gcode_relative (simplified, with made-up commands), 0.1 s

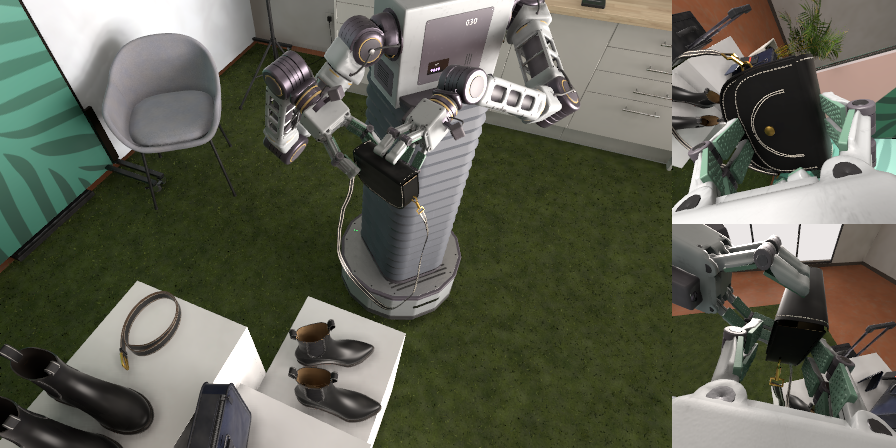R 455 -436 437, 74 44 -52, 38 -90 -22, 63. L 510 -398 443, 36 -84 -40, 16 -37 92, 94. Camera 1056 -718 1021, -60 22 -77, 36 93 -2

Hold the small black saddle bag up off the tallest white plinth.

T1 G91 G1 X-8.6 Y-3.4 Z-1.7 A-0.1 B-0.2 C0.2 S57.2
T2 G91 G1 X0.0 Y0.0 Z0.0 A0.0 B0.0 C0.0 S85.0
